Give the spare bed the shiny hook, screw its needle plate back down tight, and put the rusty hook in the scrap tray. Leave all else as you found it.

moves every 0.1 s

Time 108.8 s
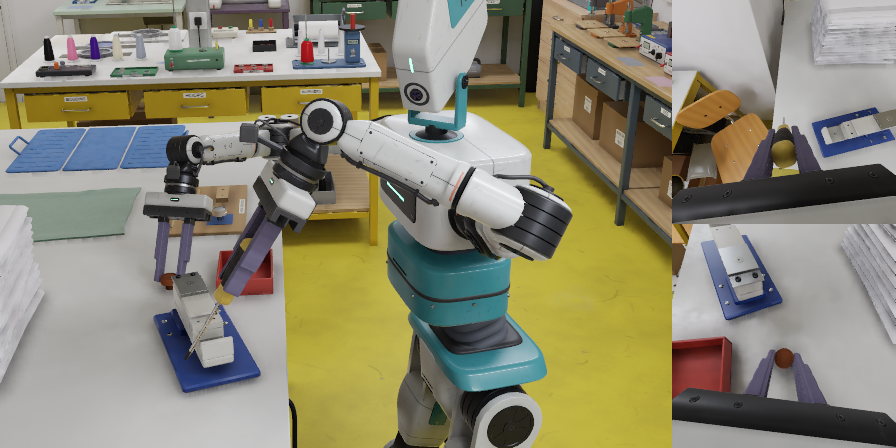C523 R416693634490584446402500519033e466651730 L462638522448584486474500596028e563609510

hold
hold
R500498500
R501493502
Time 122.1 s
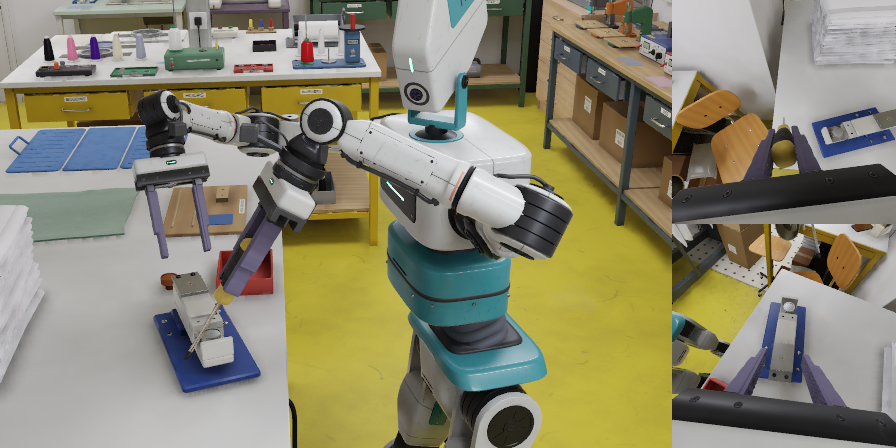C523 R433662598520584449407500464064e458635689 L462638522448584486474500596028e564609510

R501522496
R502524495500500500497
R502521496
R501515498
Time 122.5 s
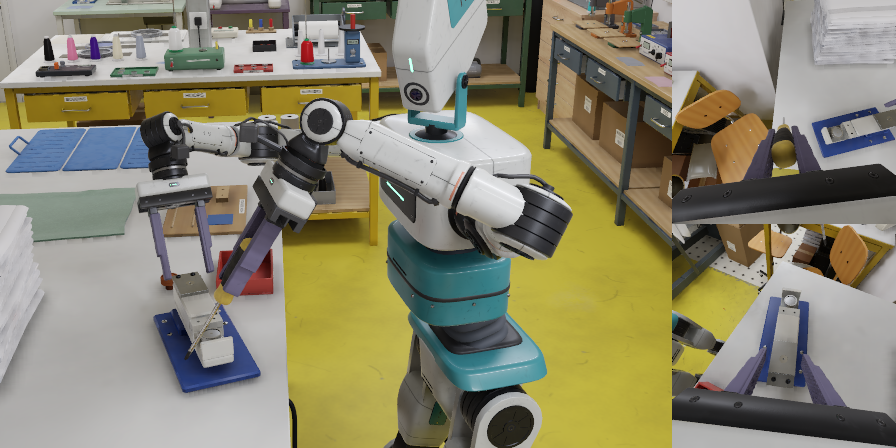C523 R434670596520584450407500464064e458640690 L462638522448584486474500597028e564609510

R500508499
R500504500
hold
hold
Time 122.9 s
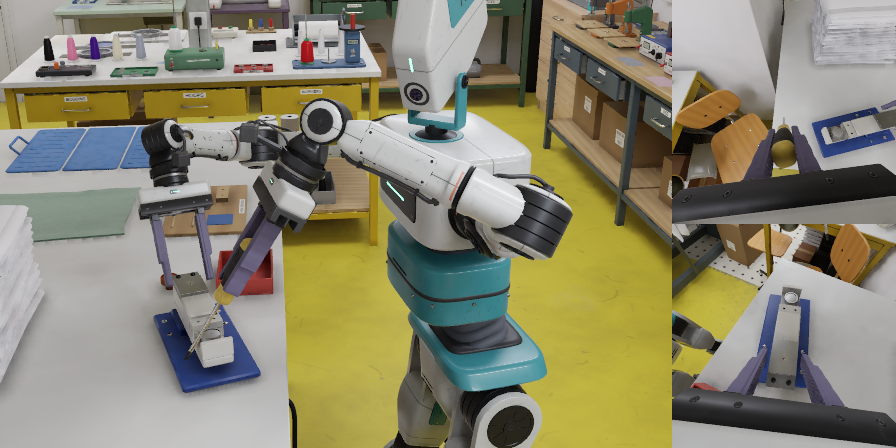C523 R434674596520584449407500464061e458641690 L462638522448584486474500596028e564609510

R500500500500500500477
hold
hold
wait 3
R500494500
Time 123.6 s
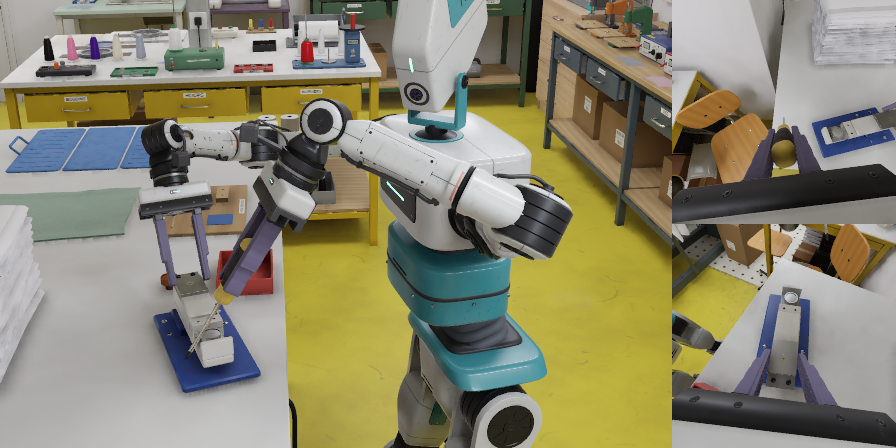C523 R434674596520584449407500464050e458641690 L462638522448584486474500596028e564609510

R501488499
R504486490
R508489480
R512494469
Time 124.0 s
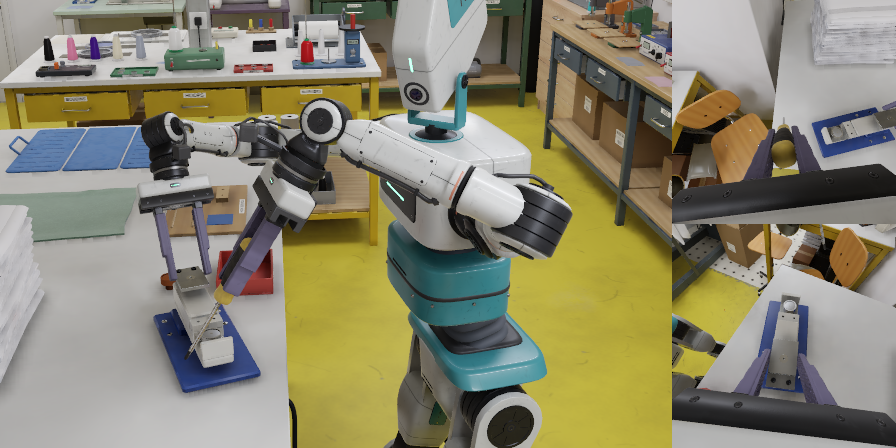C523 R435669592520584450407501464050e459638686 L462638522448584485474500596028e564609510

R514498462499500501500
R516499458
R516499458
R516499458
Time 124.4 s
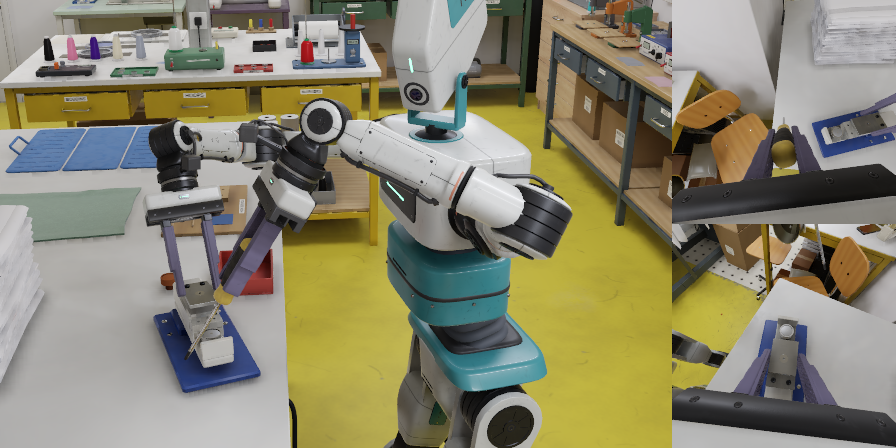C523 R442669574520584449407500463050e462635672 L462638522448584485474500596028e564609510

R515500459
R513503467
R509506478
R504506489
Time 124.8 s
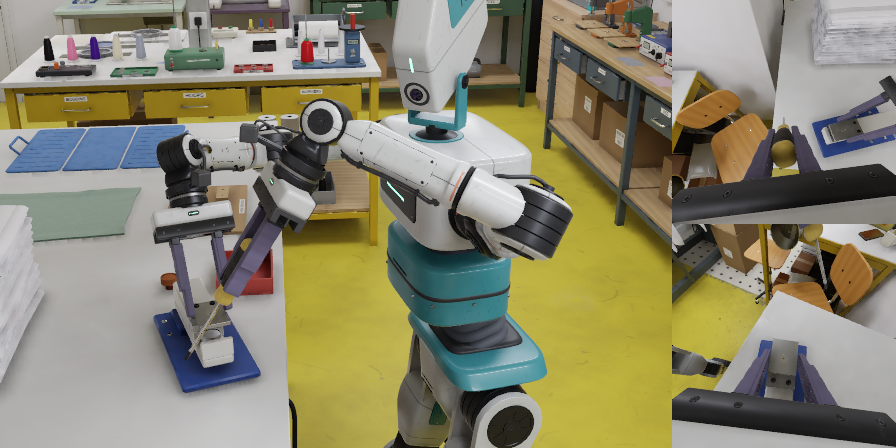C523 R448670560520584449407500464050e469634658 L462638521448584486474500596028e564609510

R501504497
hold
hold
R500500500
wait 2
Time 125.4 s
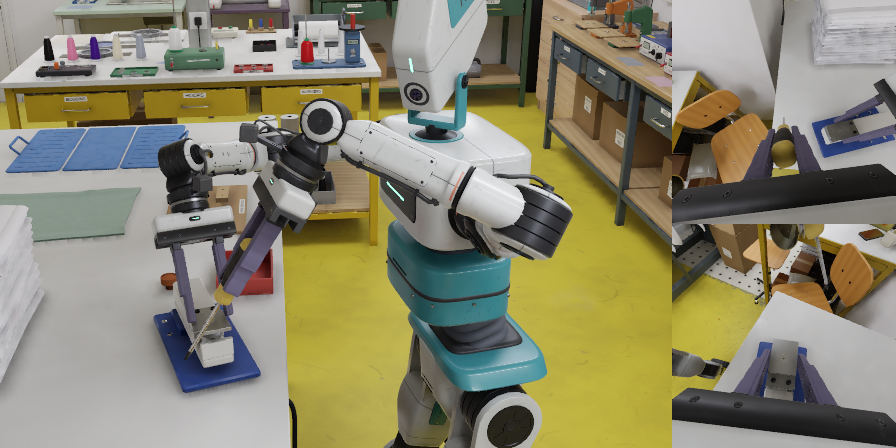C523 R448671559520584449407500464050e469634658 L462638522448584486474500596028e564609510

R500502501
R500504501
R500505500
R500505500
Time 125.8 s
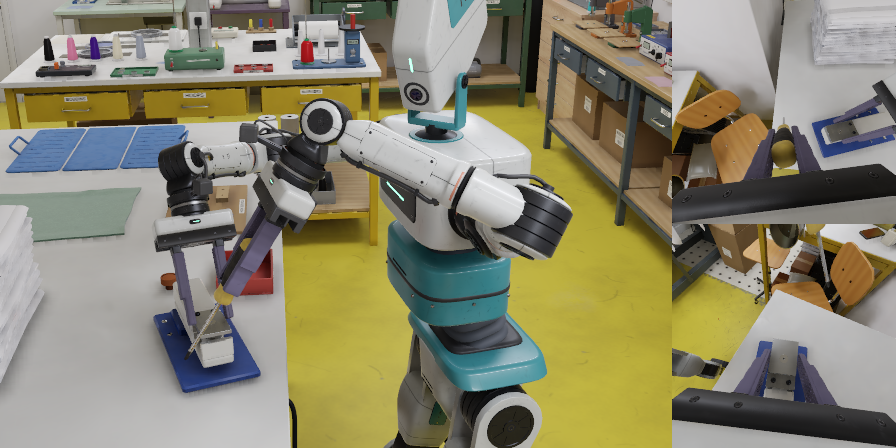C523 R448673559520584449407500464050e468635658 L462638522448584486474500596028e564609510

R500504500
R500504500
R500503500
hold
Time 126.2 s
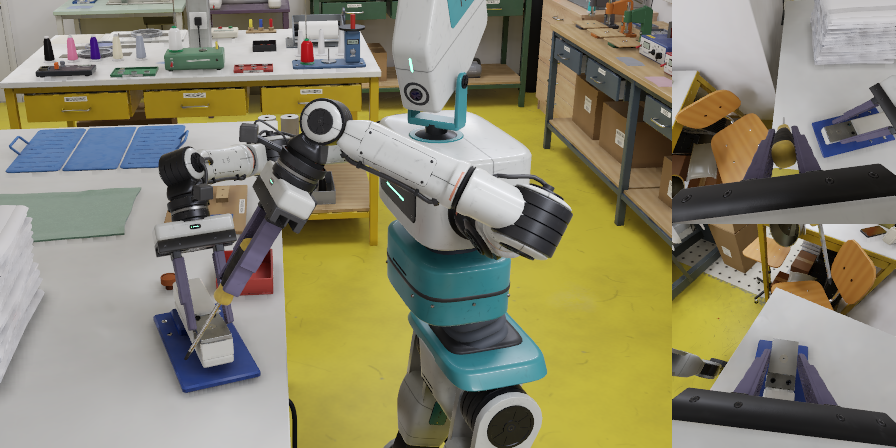C523 R448675559520584449407500464050e468636658 L462638522448584486474500596028e564609510

R500500501
hold
hold
hold
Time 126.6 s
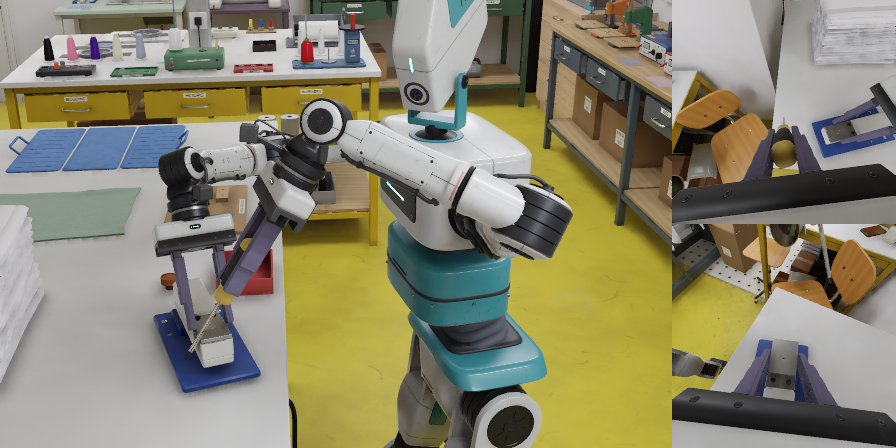C523 R448675559520584449407500464050e468636659 L462638522448584486474500596028e564609510

R501501500500500500516 L498498504502496499500
R500499500 L496497508505491498500
R499491502 L492494515510483496500
R499482506500501500500 L488492522514476494500
